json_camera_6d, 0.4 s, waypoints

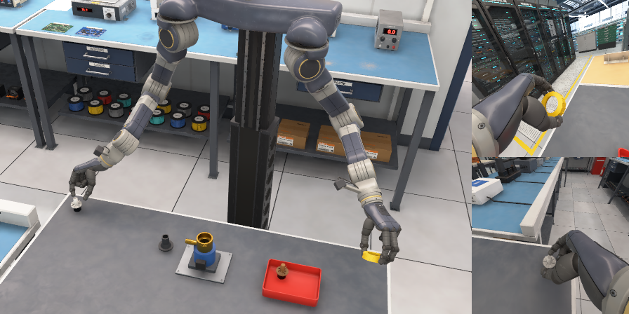R -519 125 1642, -24 97 6, -93 -24 28, 18, tips 15 24 125, 15 70 126, 6 44 74, -10 40 66, -21 39 59. L 366 260 1298, -17 99 4, -50 -12 86, 50, tips 17 -13 124, 24 -78 125, 6 -77 125, -10 -43 56, -22 -42 51. Base. Camera 1167, 4 -80 -60
{"right": {"position": [-0.519, 0.125, 1.642], "rotation": [-0.285, -0.012, -0.959, -0.929, -0.244, 0.279], "gripper": 0.018, "thumb": [0.015, 0.024, 0.125], "index": [0.015, 0.070, 0.126], "middle": [0.006, 0.044, 0.074], "ring": [-0.010, 0.040, 0.066], "little": [-0.021, 0.039, 0.059]}, "left": {"position": [0.366, 0.260, 1.298], "rotation": [-0.851, -0.122, -0.510, -0.498, -0.120, 0.859], "gripper": 0.050, "thumb": [0.017, -0.013, 0.124], "index": [0.024, -0.078, 0.125], "middle": [0.006, -0.077, 0.125], "ring": [-0.010, -0.043, 0.056], "little": [-0.022, -0.042, 0.051]}, "base": [0.000, 0.000, 0.000]}

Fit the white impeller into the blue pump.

{"right": {"position": [-0.536, 0.121, 1.646], "rotation": [-0.312, -0.024, -0.950, -0.913, -0.269, 0.307], "gripper": 0.018, "thumb": [0.015, 0.024, 0.125], "index": [0.015, 0.070, 0.126], "middle": [0.006, 0.043, 0.074], "ring": [-0.010, 0.040, 0.066], "little": [-0.021, 0.040, 0.059]}, "left": {"position": [0.366, 0.260, 1.298], "rotation": [-0.851, -0.122, -0.511, -0.498, -0.121, 0.859], "gripper": 0.035, "thumb": [0.016, -0.032, 0.121], "index": [0.023, -0.069, 0.124], "middle": [0.006, -0.068, 0.123], "ring": [-0.011, -0.043, 0.055], "little": [-0.021, -0.041, 0.051]}, "base": [0.000, 0.000, 0.000]}
